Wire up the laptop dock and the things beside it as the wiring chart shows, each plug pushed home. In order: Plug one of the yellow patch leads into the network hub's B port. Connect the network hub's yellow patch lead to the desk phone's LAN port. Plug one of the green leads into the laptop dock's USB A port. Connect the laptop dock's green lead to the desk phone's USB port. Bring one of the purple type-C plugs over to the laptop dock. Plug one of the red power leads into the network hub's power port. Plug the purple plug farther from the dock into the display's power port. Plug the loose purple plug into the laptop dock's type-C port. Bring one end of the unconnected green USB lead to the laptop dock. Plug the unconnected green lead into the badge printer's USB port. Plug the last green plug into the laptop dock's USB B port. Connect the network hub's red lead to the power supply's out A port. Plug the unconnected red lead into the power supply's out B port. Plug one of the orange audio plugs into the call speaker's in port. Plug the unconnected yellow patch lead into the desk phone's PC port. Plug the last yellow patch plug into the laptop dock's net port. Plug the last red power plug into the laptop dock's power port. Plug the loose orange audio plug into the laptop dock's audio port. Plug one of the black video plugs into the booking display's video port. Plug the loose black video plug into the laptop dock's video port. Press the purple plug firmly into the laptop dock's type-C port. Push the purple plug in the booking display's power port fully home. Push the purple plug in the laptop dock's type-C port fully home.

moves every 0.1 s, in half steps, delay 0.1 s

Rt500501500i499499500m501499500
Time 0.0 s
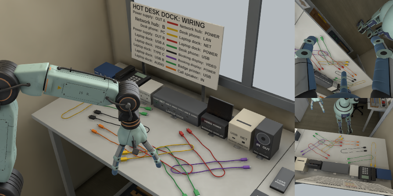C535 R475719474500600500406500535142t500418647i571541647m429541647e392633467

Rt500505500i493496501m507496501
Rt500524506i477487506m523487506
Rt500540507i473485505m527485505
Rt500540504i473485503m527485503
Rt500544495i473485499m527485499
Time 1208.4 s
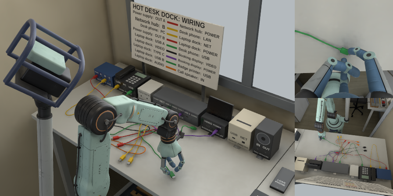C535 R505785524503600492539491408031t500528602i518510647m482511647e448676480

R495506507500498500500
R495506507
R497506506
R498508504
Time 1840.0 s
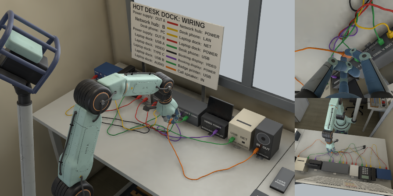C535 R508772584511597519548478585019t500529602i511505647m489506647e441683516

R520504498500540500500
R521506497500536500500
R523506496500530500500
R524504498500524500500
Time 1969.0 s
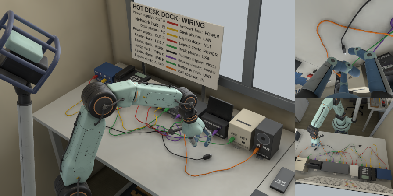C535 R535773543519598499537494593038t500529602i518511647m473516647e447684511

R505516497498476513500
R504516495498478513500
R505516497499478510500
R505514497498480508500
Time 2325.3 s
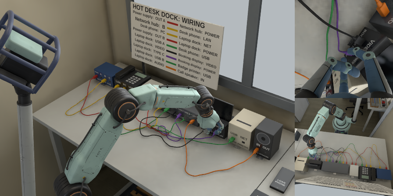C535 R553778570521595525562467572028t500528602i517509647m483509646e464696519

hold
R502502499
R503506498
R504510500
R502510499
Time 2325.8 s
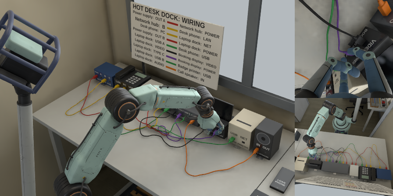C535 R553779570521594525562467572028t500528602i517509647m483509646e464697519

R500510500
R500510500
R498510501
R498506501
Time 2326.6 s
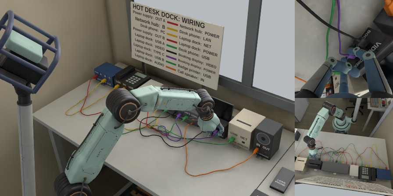C535 R554782570521594525562467572028t500528602i517509647m483509646e465698520

Ri490495500m508496500
hold
hold
hold
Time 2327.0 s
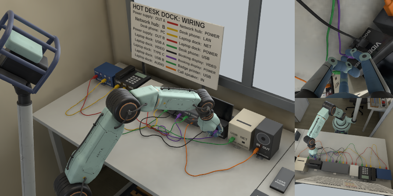C535 R554782570521594525562467572018t500528602i509506647m489506647e465698520

hold
hold
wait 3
R499500503
R501500506
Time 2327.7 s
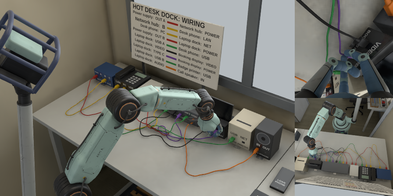C535 R554782570521594525562467572016t500528602i508505647m490506647e465698520

R504500507
R503500505
R502500503
Ri499502500m503502500
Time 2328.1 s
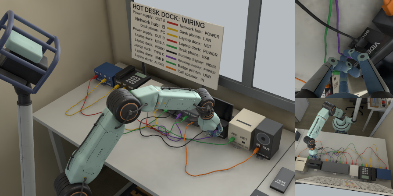C535 R554782571521595525562467572015t500528602i507503647m490504647e465698520

Ri498504500m504503500
Ri498505500m504505500
Ri497506500m505506500
Ri496506500m505507500
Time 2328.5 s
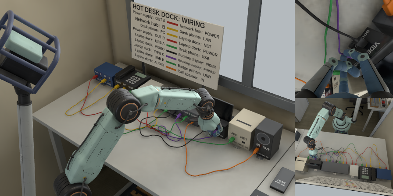C535 R554782571521595525562467572015t500528602i508503647m491504647e465698520

Ri495506499
R505500504
R507498508
R507498508
R508500509i498500500m499501500
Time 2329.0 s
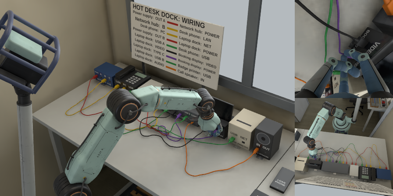C535 R554782571521595525562468572015t500528602i508504647m492504647e466698520

Rm498502499
Ri496503500m498504500
Ri496508500m499509500
Ri496512501m500512502
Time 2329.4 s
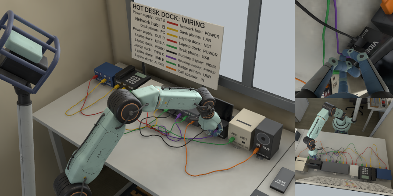C535 R555782572521595525562468572014t500528602i507500646m490501645e466699521

Ri497515502m502515503
hold
Ri501503501m502502502
R507502508i501503500m503502501
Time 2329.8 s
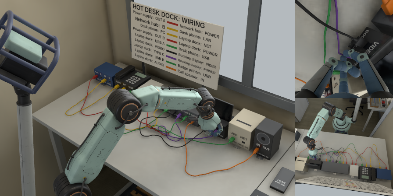C535 R554782571521595525562468572014t500528602i506503647m490504646e466699521

R508502509i501505500m503503501
R508502509i500509501m503507502
Ri498513501m501511502
Ri495516501m499516502
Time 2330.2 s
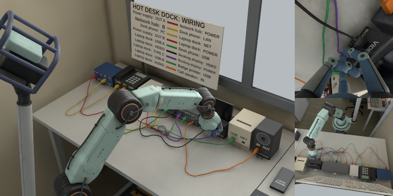C535 R555782572521595525562468572013t500528602i509500646m493500646e467699521

hold
hold
hold
hold
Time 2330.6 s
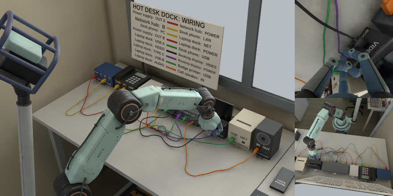C535 R554782572521595524562468572014t500528602i508502646m492503646e466699521

R504502502
R497502495
R493502492
R496502493
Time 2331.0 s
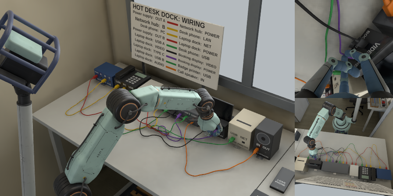C535 R553783571521595525562468572018t500528602i508508647m492508647e465698520

R498500497i499491499m500492499
Ri498484498m500485498
Ri498482496m500482496
Ri498496498m501497499
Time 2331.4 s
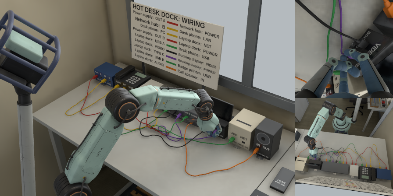C535 R553782570521594525562467572015t500528602i508501647m490501647e464697520

Ri498504499m501505500
Ri499506500m501507501
Rm501506501
hold
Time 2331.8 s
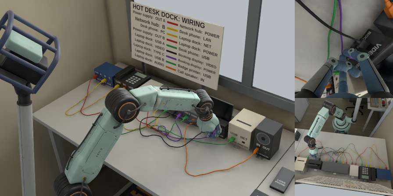C535 R553783570521595525562467572015t500528602i509502646m491502646e464697520

R500500500i508508500m493507500
hold
hold
hold
hold
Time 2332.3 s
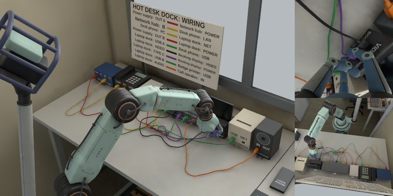C535 R553783570521594525562467572026t500528602i515509646m485508646e464697520

hold
hold
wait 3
R499480498498500501500
R497460495
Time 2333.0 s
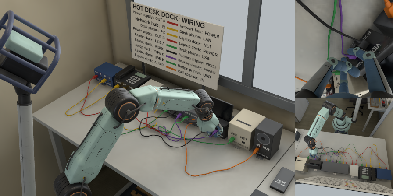C535 R553782570521595525562468572028t500528602i517509647m484509646e464697520

R491448489497500502500
R484444481498500504500
R477442476498500504500
R467442475495500503500
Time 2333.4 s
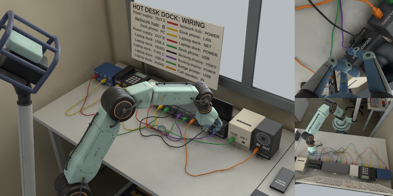C535 R550771567520595523562470572028t500528602i517510647m484509646e461694518

R447450477495500503500
R431460480496500505500
R423464483494500506500
R419464485494500506500
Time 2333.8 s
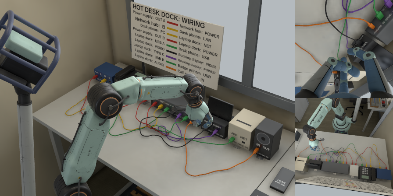C535 R537760562517596520563473573028t500528602i517510647m484509646e451686513

R417464484494500506500
R418464483494500506500
R418464483496500505500
R418462483494500506500
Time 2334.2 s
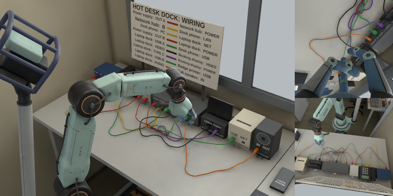C535 R519752558514598516564478574028t500528602i517510647m484509646e436679508

R421464484494500506500
R423466483494500506500
R425468483496500505500
R432468486496500505500
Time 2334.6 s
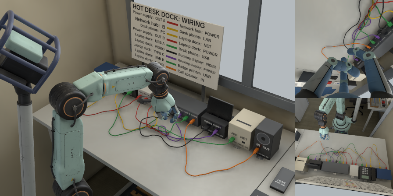C535 R501745554512598513564483575028t500528602i517510647m484509646e423675500

R437470488496500505500
R443474489496500505500
R450478490496500505500
R460482491
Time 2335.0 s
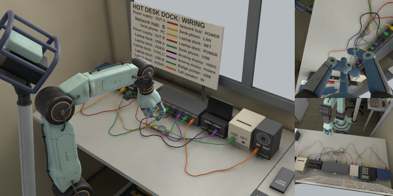C535 R488738551510599510565486575028t500528602i517510647m484509646e414674493

R476490495
hold
hold
hold
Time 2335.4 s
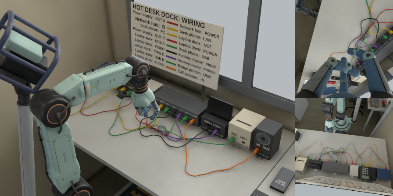C535 R483737550509599509565487575028t500528602i517510647m484509646e411674489

Rt500488521m499501500
Rt500455541i511506500m489507500
Rt500436538i517510500m480512500
Rt500432522i523513501m472516501
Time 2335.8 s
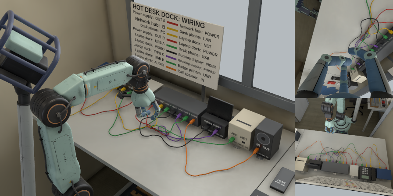C535 R483737550508599509565488575018t500501634i522512647m478513646e411674490

Rt500447507i530517501m467519500
Rt500457501i537521500m465520500
Rt500473500i530517499m474515499
Rt500485499
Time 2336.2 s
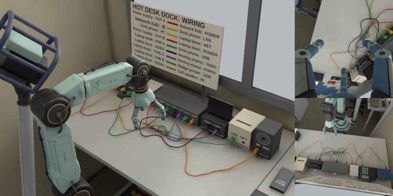C535 R483737550508599509565488575124t500430648i560534649m438536648e411674490

Rt500494499i507504498m495503499
Rt500496499
Rt500496499
Rt500504500i496498500m504497500
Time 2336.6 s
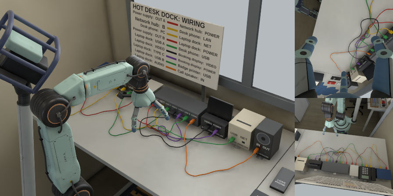C535 R483737550508599509565488575142t500419647i571541647m429541647e411674490

Rt500516503i487493503m513492503
Rt500540507i473485506m527485506
Rt500539505i473485504m527485504
Rt500542498i473485501m527485501
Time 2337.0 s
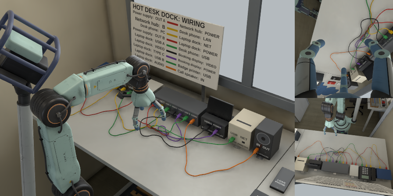C535 R483737550508599509565488575101t500446653i553531651m448530651e411674490

Rt500544487i474485497m526485497
Rt500542480i476486495m523486495
Rt500538471
Rt500530468
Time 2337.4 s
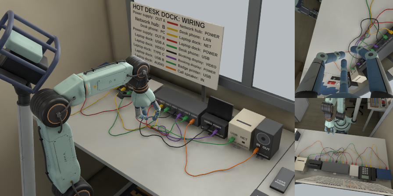C535 R483737550508599509565488575018t500501637i521513648m478512648e411674490

Rt500522474
hold
Rt500504491
Rt500500495
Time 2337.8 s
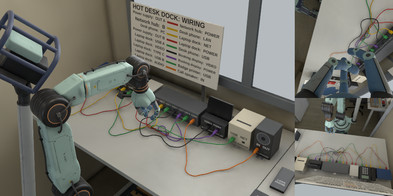C535 R483737550508599509565488575029t500529607i517510647m483510647e411674490

R501502502t500499496
R507508512t500499497
R512516525502500499500
R517522537
R521526541502498499500
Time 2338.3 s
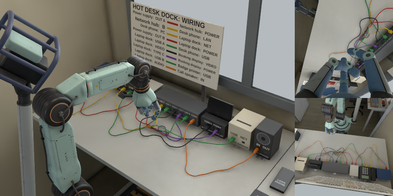C535 R485738553509599510565487575028t500528601i517510647m483510647e414674491

R523528544503500498500
R524530549505500497500t500500501
R525532550
R529534555502500496500
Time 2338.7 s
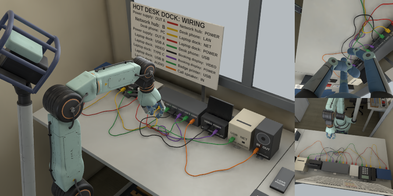C535 R490744563510599512564485575028t500528601i517510647m483509647e421675497

R530536559504500495500t500501501
R529536557507500496500
R529538557505500497500
R531538561505500497500
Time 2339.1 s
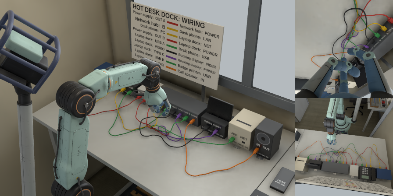C535 R497752576512598514564482575029t500529602i517510647m483509647e430677505

R531538561505500497500
R529538557504500495500
R529538555504500495500
R528538553505500497500
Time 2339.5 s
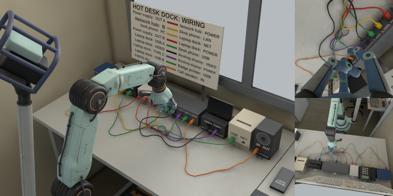C535 R504761589514598516564479574029t500529602i517510647m483509647e438682515

R528542544505498497500
R527544535
R524544530503500498500
R523540528505500497500
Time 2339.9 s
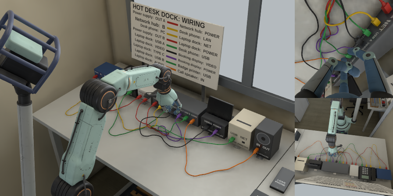C535 R510770599516597518563476574029t500529602i517510647m483509647e445688524

R518536522
R514532515
R508518509501500497500
hold
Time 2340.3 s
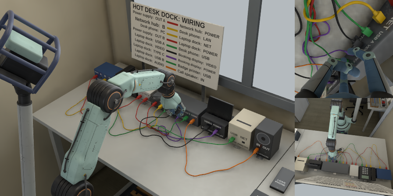C535 R514778604517596520563474574029t500529602i517510647m483509647e449692528

hold
hold
hold
R500502500
R502506499503502501500
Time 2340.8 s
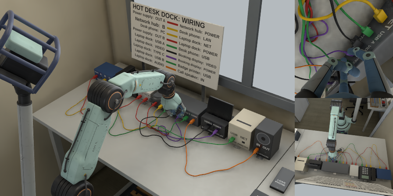C535 R515779604518596521562473573029t500529602i517510647m483509647e449693529

R503510501
R503510501
R500510500
R500510500
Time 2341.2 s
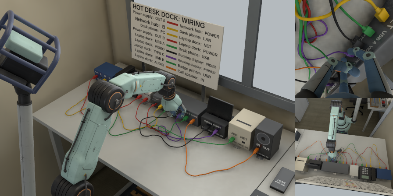C535 R515781604518596521563472573029t500529602i517510647m483509647e450693529

R500508500
R500506500
R500504500
Rm501500500
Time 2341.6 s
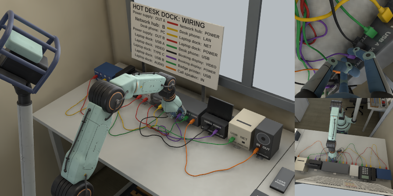C535 R515782604518596522563472573029t500529602i517510647m483509647e450693529

hold
Rm500501500
hold
Rm499500500
hold
Ri490494500m507495500
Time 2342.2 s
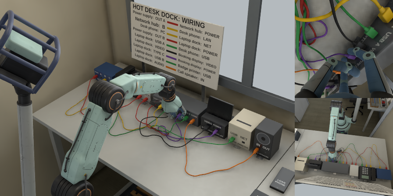C535 R515783604518596521563472573028t500529602i517510647m484510646e450693529

Rm511493500
hold
Rm504498499
Ri498499499m500500499
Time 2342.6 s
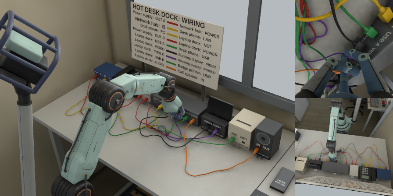C535 R515783604518596522563472573016t500529602i509505648m492505648e450693529

hold
hold
hold
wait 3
R502500503
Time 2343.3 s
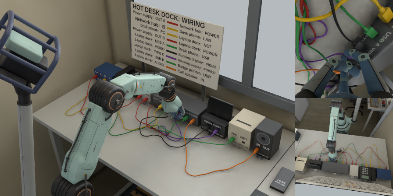C535 R515783604518596522563472573017t500529602i508505647m490505647e450693529

R503500505
R503500505
R503500505
R503500505m502501500
